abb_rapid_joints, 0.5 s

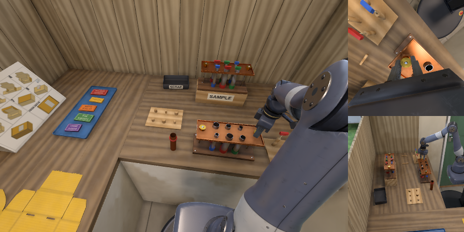R joints 18 28 90 0 62 -79, 466 -133 158, 0 0 -100, -87 49 0, 28. Torso joints 518. Base. Camera 18 166 702, 66 11 -74, 17 -99 0
MoveAbsJ [18.2,28.2,90.2,0.0,61.5,-79.2], vmax, fine, tool0;
g_MoveTo 28.2;
Set_torso [517.9];
Set_base [0.0,0.0,0.0];

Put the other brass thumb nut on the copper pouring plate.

MoveAbsJ [18.2,28.2,90.5,-0.1,61.2,-11.7], vmax, fine, tool0;
g_MoveTo 20.2;
Set_base [0.0,0.2,0.0];
